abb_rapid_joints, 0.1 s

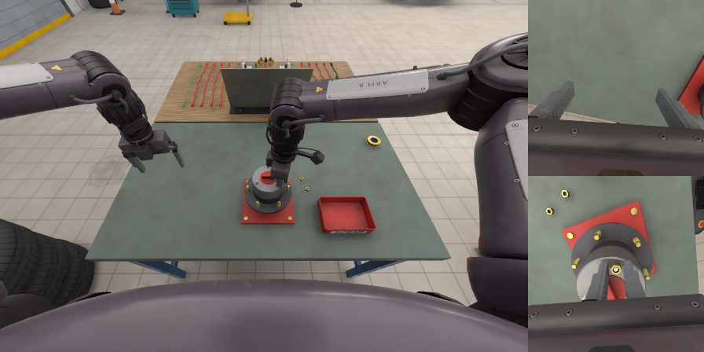R joints 106 19 -112 99 -71 12 94, 459 -52 183, 0 0 -100, -97 25 0, 19. L joints 122 52 -131 99 -72 16 -38, 494 322 216, 0 0 -100, 18 -98 0, 110. Torso joints 785. Base. Head 0 55. Camera 129 2 685, 57 0 -82, 0 -100 0
T_ROB_R: MoveAbsJ [105.5,19.4,-112.4,99.4,-70.8,11.7,93.6], vmax, fine, tool0;
T_ROB_R: g_MoveTo 19.0;
T_ROB_L: MoveAbsJ [121.9,52.4,-131.4,98.5,-72.0,16.3,-37.7], vmax, fine, tool0;
T_ROB_L: g_MoveTo 110.0;
Set_torso [784.8];
Set_base [0.0,0.0,0.0];
Set_head [-0.1,55.1];

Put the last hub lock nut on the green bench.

T_ROB_R: MoveAbsJ [105.6,19.5,-112.4,99.4,-70.8,11.8,122.0], vmax, fine, tool0;
Set_base [0.0,-0.2,0.0];
Set_head [0.1,55.1];
